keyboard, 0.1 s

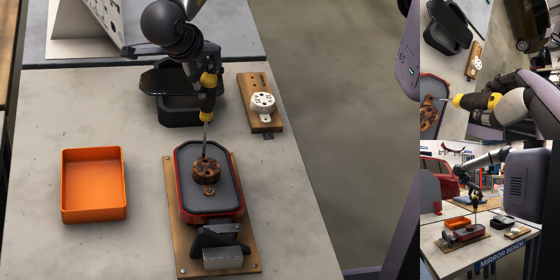R 37 739 965, 28 95 -15, 41 2 91, 26, tips 12 18 104, 20 56 105, 4 56 105, -8 36 46. Base. Camera 969, 4 67 74, 100 -6 0

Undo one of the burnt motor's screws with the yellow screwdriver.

> s1 q13 x15
